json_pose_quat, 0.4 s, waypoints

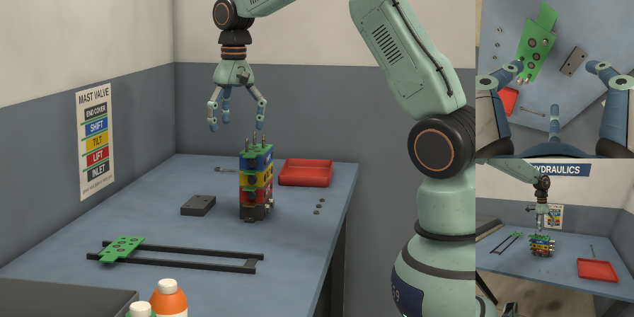R 301 -414 217, 1 -1 -100, 92 -40 1, 107, tips 0 -62 147, 53 31 147, -53 31 146. Base. Camera 583 1232 505, -17 -96 -22, -98 17 0
{"arm": {"position": [0.301, -0.414, 0.217], "rotation": [0.005, 0.837, 0.547, 0.001], "gripper": 0.107, "thumb": [0.000, -0.062, 0.147], "index": [0.053, 0.031, 0.147], "middle": [-0.053, 0.031, 0.146]}, "base": [0.000, 0.000, 0.000]}

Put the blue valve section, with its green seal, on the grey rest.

{"arm": {"position": [0.267, -0.399, 0.163], "rotation": [0.001, 0.838, 0.546, 0.000], "thumb": [0.000, -0.062, 0.146], "index": [0.054, 0.031, 0.146]}}
